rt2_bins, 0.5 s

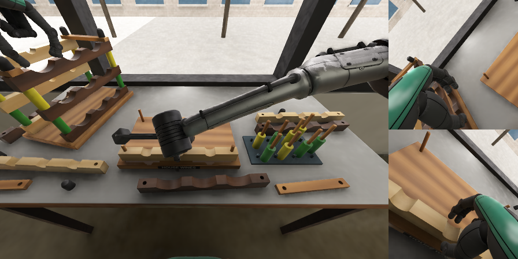R 464 51 823, 1 -1 -100, 100 1 1, 43, tips 15 17 124, 24 76 125, 6 76 125, -10 41 61, -22 40 55. L 523 331 1087, 1 1 -100, -94 35 -1, 47, tips 15 -15 125, 24 -77 126, 6 -77 125, -10 -40 66, -22 -39 60. Base. Head 0 30. Camera 202 1 1184, 70 0 -71, 0 -100 0

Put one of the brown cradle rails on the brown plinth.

0 148 70 198 129 128 148 140 128 128 128 128 128 128 128 128 128 128 128 131 128 129 130 88 33 81 129 128 157 140 128 126 128 128 129 128 128 129 128 128 127 128 129 128 128 128 128 128 128 128
